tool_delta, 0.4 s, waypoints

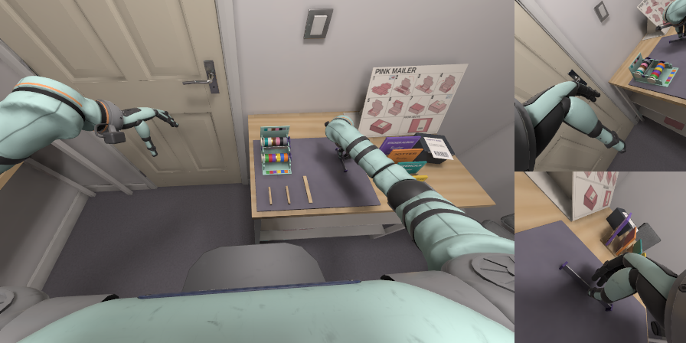R 377 591 453, 0 100 0, 100 0 5, 12, tips 13 27 105, 20 52 105, 5 52 106. L -243 335 317, 19 98 4, -30 10 -95, 81, tips 13 10 103, 18 -89 104, 3 -90 105. Base. Camera 1433, 0 84 54, 100 0 0

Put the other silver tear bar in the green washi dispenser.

R502500514500499500503t500498500i500501500m500501500 L500500500499499499500 B500500500
